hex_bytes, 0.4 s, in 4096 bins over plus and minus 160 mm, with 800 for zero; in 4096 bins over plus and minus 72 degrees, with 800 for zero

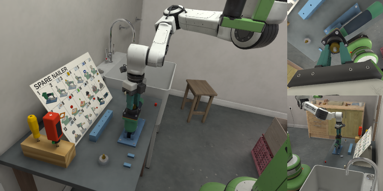R 4 453 656, 0 100 0, 64 0 77, 28. Base. Camera 657, 6 52 85, 99 -11 0

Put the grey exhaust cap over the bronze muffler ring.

7F77FB7F8800800800955800800800
